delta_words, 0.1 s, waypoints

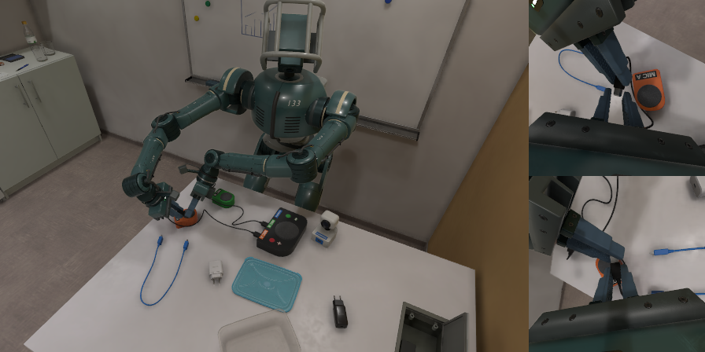R -272 814 767, 41 86 30, 6 30 -95, 15. L -237 816 772, -44 79 -42, -5 45 89, 21. Base. Camera 907, 2 64 77, 100 -3 0

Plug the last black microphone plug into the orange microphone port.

R right 0 close 15 L right 15 tipaway 0
